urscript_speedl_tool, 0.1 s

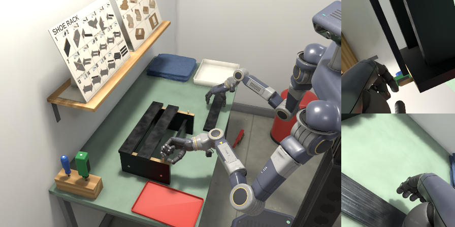R 271 1035 1413, 0 100 0, -95 0 31, 81, tips 15 -1 124, 21 94 126, 4 94 126, -12 95 121, -27 96 107. L -24 924 860, -70 32 -63, 67 1 -74, 7, tips 18 -31 106, 18 -63 108, 6 -44 74, -10 -40 66, -21 -39 60. Base. Camera 1093, 0 62 79, 100 0 0

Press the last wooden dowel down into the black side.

speedl(in_tool([0.000, 0.000, 0.000, 0.00, 0.00, 0.00]), a=5) # right
rq_move(41) # right
set_thumb([0.000, 0.000, 0.000]) # right
set_index([0.000, 0.000, 0.000]) # right
set_middle([0.000, 0.000, 0.000]) # right
set_ring([0.000, 0.000, 0.000]) # right
set_little([0.000, 0.000, 0.000]) # right
speedl(in_tool([0.003, 0.009, -0.001, -0.03, -0.02, 0.06]), a=5) # left
rq_move(235) # left
set_thumb([0.000, 0.000, 0.000]) # left
set_index([0.000, 0.000, 0.000]) # left
set_middle([0.000, 0.000, 0.000]) # left
set_ring([0.000, 0.000, 0.000]) # left
set_little([0.000, 0.000, 0.000]) # left
set_base([0.000, 0.000, 0.00])
